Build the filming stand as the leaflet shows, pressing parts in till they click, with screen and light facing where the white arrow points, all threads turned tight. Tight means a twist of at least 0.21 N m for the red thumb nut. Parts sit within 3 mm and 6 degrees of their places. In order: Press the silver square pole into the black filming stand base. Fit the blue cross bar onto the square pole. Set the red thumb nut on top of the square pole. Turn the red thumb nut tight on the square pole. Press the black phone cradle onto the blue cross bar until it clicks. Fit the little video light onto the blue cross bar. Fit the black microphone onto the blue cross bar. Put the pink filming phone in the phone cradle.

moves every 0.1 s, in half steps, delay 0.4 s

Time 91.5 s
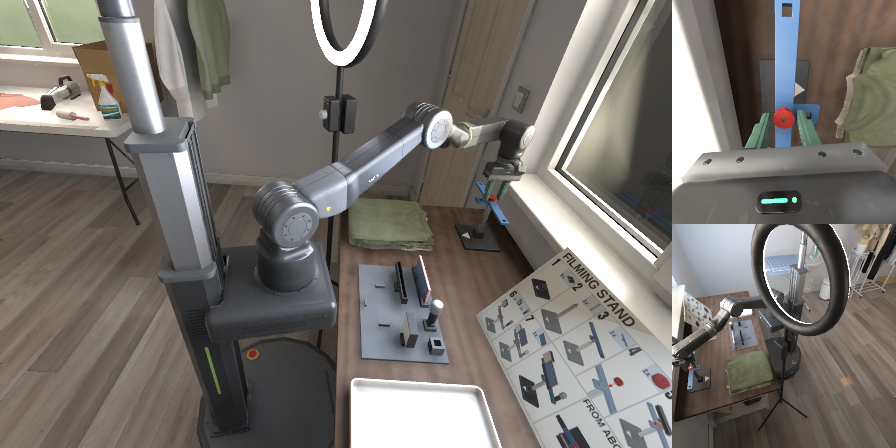C535 R645640494500600500401500483037e561566457

R499498496500392500500
R497498496500392500500
R498496498502390500500
R498498498502414500500
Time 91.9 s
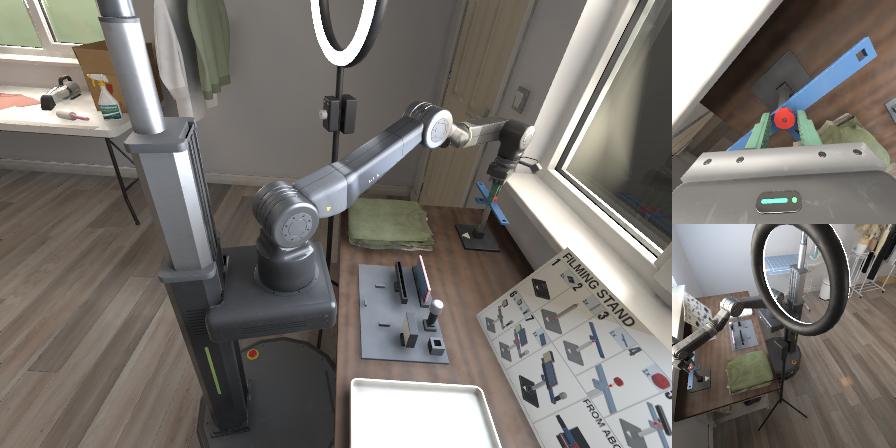C535 R645640494500600500446500416037e561566457

R500498498500458500500
hold
hold
R497498496502502500463
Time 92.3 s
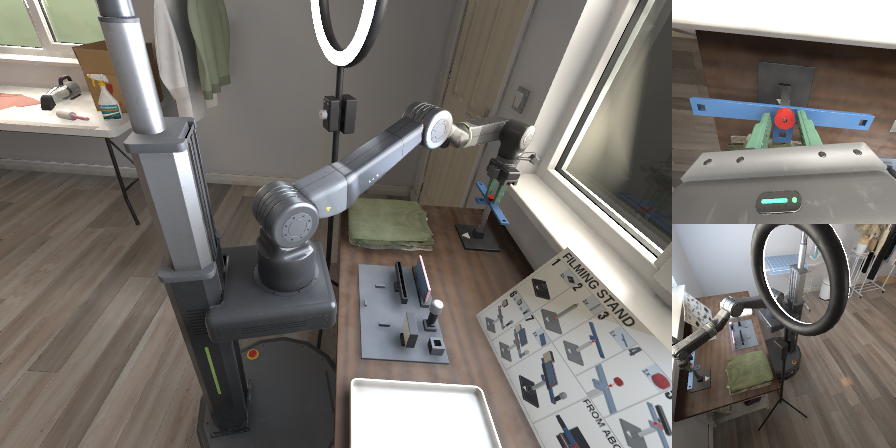C535 R645640494500600500522500403037e561566457

hold
hold
R498498498
hold
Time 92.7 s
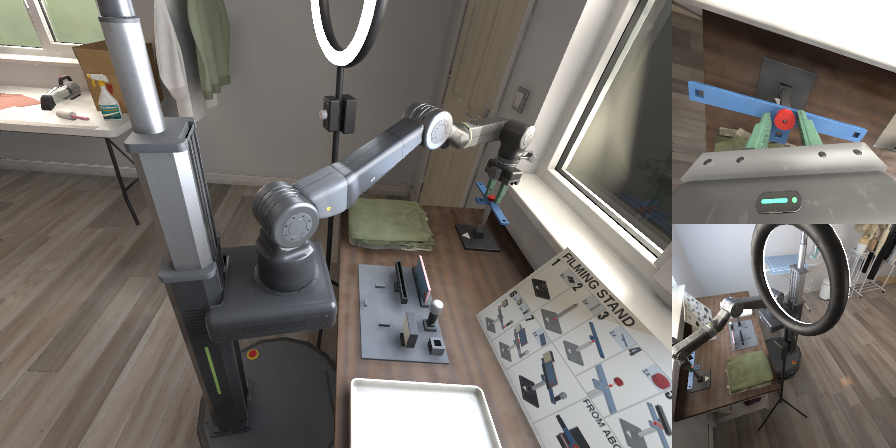C535 R645640494500600500532500405037e561567457

hold
R498498498500524500500
R498498498500568500500
R498498498500598500500
R498498498500606500500
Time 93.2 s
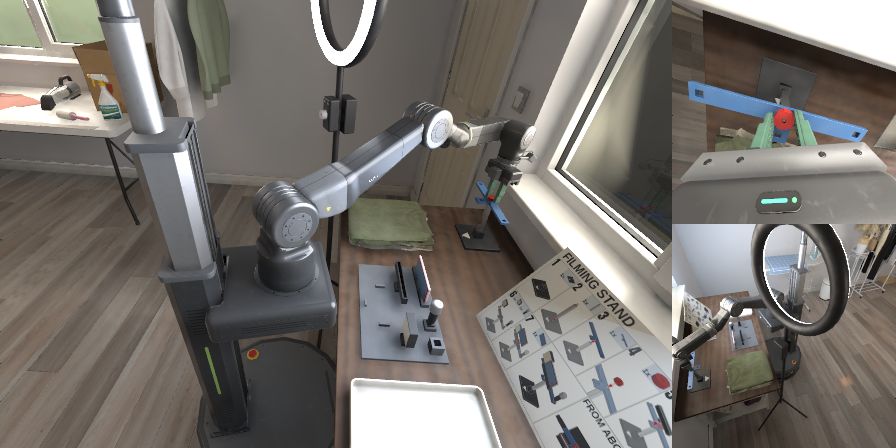C535 R645640494500600500532500405029e561566457

R498498498500608500500
R498498498500608500500
R498498498500608500500
R498498500500608500500
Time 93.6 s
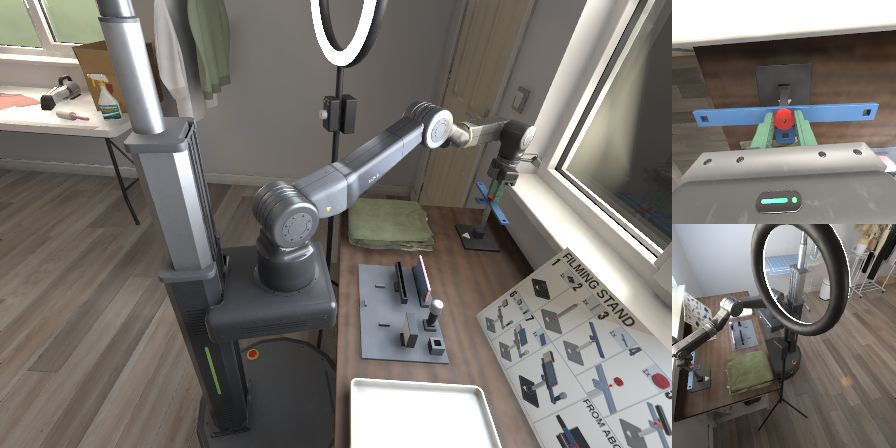C535 R645640494500600500489500401029e561566457

R498498500500608500500
R498498500500608502500
R498498500500610502500
R498498500500610500500
